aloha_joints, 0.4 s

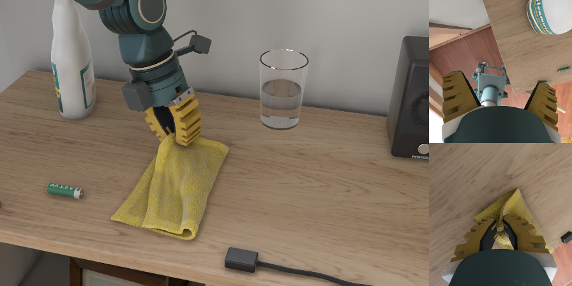R joints 4 60 -19 68 -25 39 1, 692 -365 840, 15 -25 -96, 5 -96 26, 7. L joints -27 43 -2 93 -20 55 38, 546 -26 1000, 0 0 -100, 0 -100 0, 87. Torso joints 98. Camera 198 -884 1292, 62 56 -55, 67 -74 1
[-0.469, 0.754, -0.043, 1.617, -0.354, 0.953, 0.669, 1.00, 0.071, 1.051, -0.329, 1.189, -0.429, 0.681, 0.011, 0.08, 0.098]

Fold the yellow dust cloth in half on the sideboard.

[-0.469, 0.753, -0.043, 1.618, -0.354, 0.953, 0.669, 1.00, 0.238, 1.093, -0.123, 1.042, -0.282, 0.836, -0.179, 0.11, 0.098]
